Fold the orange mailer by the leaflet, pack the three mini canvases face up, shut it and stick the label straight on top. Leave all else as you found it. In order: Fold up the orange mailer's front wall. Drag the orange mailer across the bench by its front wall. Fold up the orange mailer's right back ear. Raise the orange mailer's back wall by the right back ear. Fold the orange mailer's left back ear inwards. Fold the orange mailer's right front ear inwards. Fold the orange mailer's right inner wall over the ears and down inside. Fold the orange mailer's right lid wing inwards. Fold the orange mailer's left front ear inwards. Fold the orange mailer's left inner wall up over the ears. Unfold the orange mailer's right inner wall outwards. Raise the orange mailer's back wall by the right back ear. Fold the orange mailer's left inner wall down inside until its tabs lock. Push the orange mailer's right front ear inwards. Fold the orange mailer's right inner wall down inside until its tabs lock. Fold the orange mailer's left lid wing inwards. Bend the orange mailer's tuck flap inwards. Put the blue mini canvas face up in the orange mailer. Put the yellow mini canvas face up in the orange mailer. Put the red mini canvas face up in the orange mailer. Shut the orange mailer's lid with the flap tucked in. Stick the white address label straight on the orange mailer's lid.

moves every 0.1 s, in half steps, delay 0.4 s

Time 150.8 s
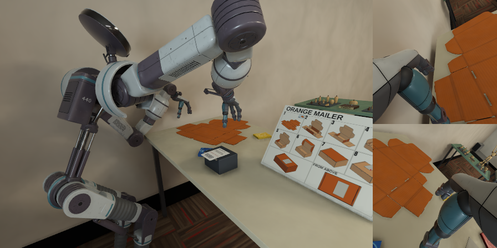C516 R557575507501600500564500577119t521487652i530630654m506630655e533472382 L489586622500600500437501423119t521514652i530370654m506370654e393611577

hold
B500499501
B499495502
B497490504
B496484505
B495480507
B494475509
B493472511
B492468512
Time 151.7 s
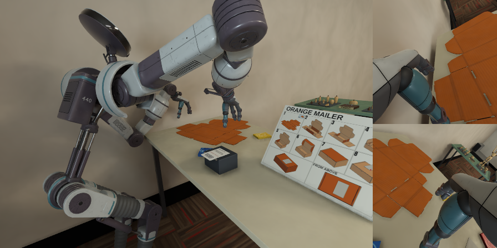C516 R557575507501600500563500577119t521487652i530630654m506630655e534472381 L489587621500600500437500422119t521514652i530370654m506370654e394611575

B492465513
B491463514
B491462515
B491461515
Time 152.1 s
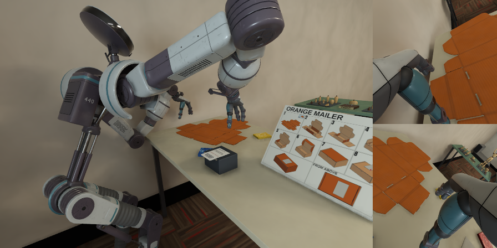C516 R562575503501600500561500579119t521487652i530630654m506630655e542472377 L491586615500600500439501421119t521514652i530370654m506370654e397611567

B491461515
B491462514
B491463514
B492465513
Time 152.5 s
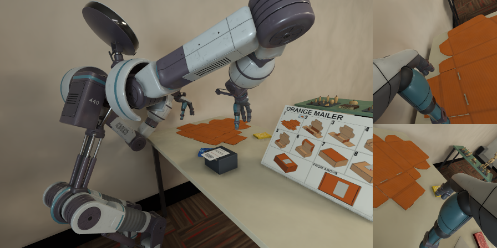C516 R570575497501600500558500581119t521487652i530630654m506630655e555472371 L495586607500600500442501418119t521514652i530370654m506370654e403611555

B492468512
B493471511
B494475509
B495480508
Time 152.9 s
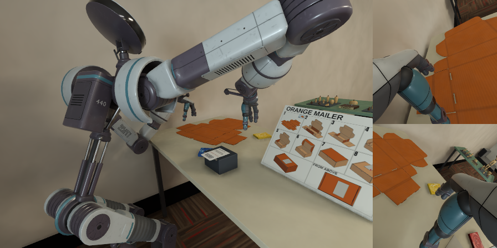C516 R579575492501600500555500584119t521487652i530630654m506630655e569472365 L499586598500600501446501416119t521514652i530370654m506370654e409611543

B496484506
B497489504
hold
hold
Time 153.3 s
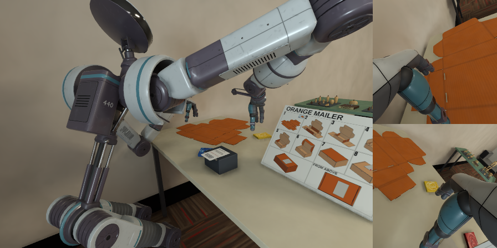C516 R586575488501600500552500585119t521487652i530630654m506630655e580472361 L502586592500600501448501414119t521514652i530370654m506370654e414611534

hold
hold
hold
hold
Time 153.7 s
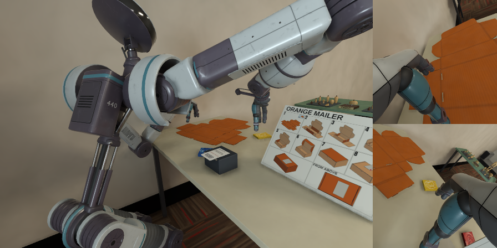C516 R589575486501600500551500586119t521487652i530630654m506630655e584472359 L504586589500600501450501414119t521514652i530370654m506370654e416611530

R500498500 L500498500
R500488500e502510489 L500488500e507492496
R500470500e504514481 L499470503e511476491
R501454502502500499500e505506478 L501452502502500499500e514460488
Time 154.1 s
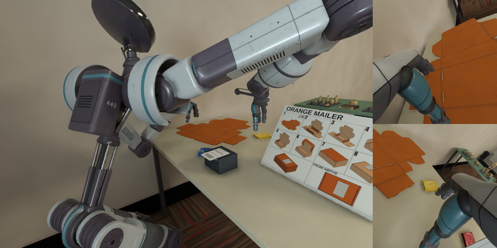C516 R588575487501600500551500586119t521487652i530630654m506630655e584472360 L503586589500600500449501414119t521514652i530370654m506370654e416611530

R503442501e504494481 L502440499e515452490
R500442500e502490482 L500440500e512450492
R498446501e502490484 L498446501e509450492
R498454501500500500500e504492488 L500452500e505452490
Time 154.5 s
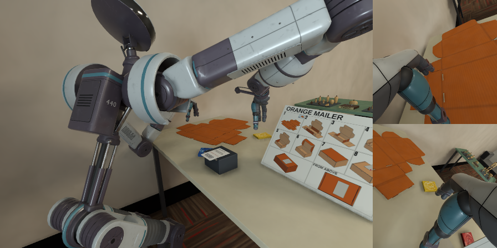C516 R588572487501600500551500586119t521487652i530630654m506630655e584473357 L504584590500600500449501414119t521514652i530370654m506370654e417609529

R500456500e504496488 L502456499e502452489
R502458499e506500487 L502456499e501452487
R499460498e507508488 L499462498e501454483
R500470500e508522490 L499472498e496458476
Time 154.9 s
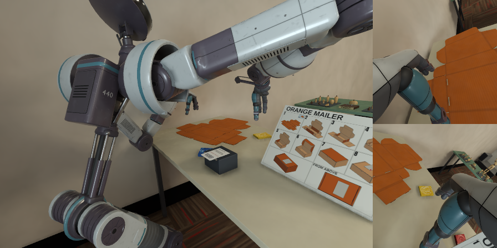C516 R588560487501600501551499586119t521487652i530630654m506630655e585471354 L504571590501600501449502414119t521514652i530370654m506370654e420598528

R500488500498500501500e507534493 L497492499e492472474
R500504500 L500506500498500501500e495490482
L500510500e500502493
R500500500499500498500
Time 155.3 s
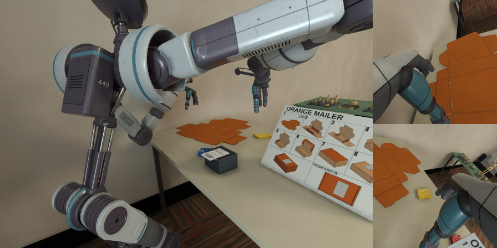C516 R588551487501600501551499586119t521487652i530630654m506630655e586471351 L504562589501600501449501414119t521514652i530370654m506370654e421588525

hold
hold
Rm500499500
Ri497500500m500482500
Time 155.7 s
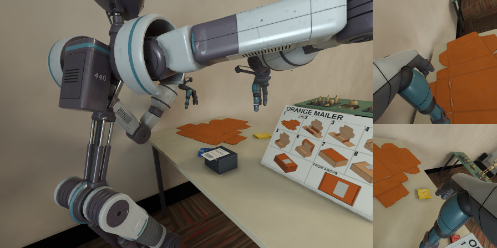C516 R588551487500600500551500586119t521487652i530630654m506630655e587476350 L504562589500600500449500414119t521514652i530370654m506370654e420585521

Ri494500500m500450485
Ri493500499m502433457
Rm503446443 L500498500
Ri497501500m503475455
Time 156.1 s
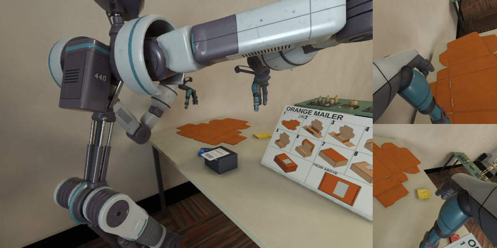C516 R588550487501600500551500586119t521486652i530630654m506630655e587476350 L503562589500600500449500414119t521514652i530370654m506370654e420585522

Rm501493479
Rm500499493
hold
R491504508t500503501i500498501m500500499 L507506500500514500500t500497501i500503501m500503500e476494518
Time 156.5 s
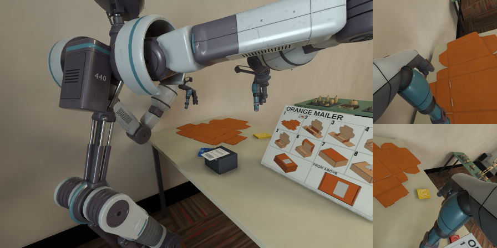C516 R588550487501600500551500586089t521486652i523629653m507561615e587476350 L504562589500600500449500414119t521514652i530370654m506370654e420585522

R473514520502496499500t500507501i500495501 L518518502500538500500t500496501i500505501m500505500e434482553
R459524532t500510501i500492501e509652518 L526530507500552500500t500496501m500505500e412470574
R451528539503496498500t500511501i500490501e505670533 L531536511499550498500t500496501i500503501m500502500e424466567
R449526543503496498500t500510500i500490500e499658546 L534536509498546497500t500499500i500500499e455474541
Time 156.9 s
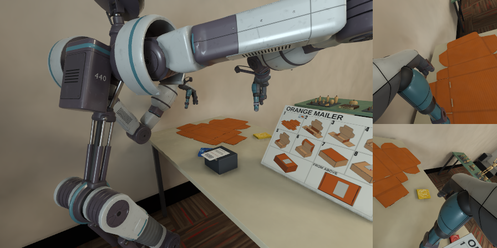C516 R588550487501600500551500586085t521486652i522628653m508555593e587476350 L504561589500600500449500414119t521514652i530370654m506370654e420585522

R442534543502496499500t500510500i500490500 L540540507498550497500i500500499m500501500e484484523
R435534550503494498500t500511500i500489500 L547546505498558497500i500500499
R429540556503494498500t500510499i500489497 L550552508498562497500
R426540558503494498500t500510493i500489491 L550552510498564497500
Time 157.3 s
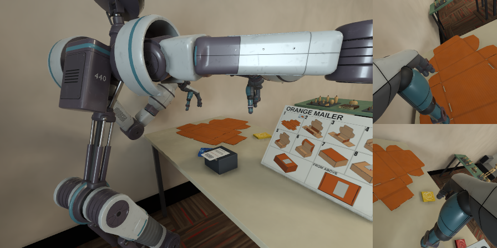C516 R581554492501600502549498587070t522496653i522620655m508554593e589502354 L509567590499600501426500433114t522509653i530375655m506375654e407580534

R425542557503496498500t501510487 L544556509498564497500t500499500
R426540555503496498500t501507490i501496492 L542558509499562496500
R428540554504494499500t500502494i501497493 L534564504501562497500
R428540554504494499500t500502495i500499498 L527566504499562498500
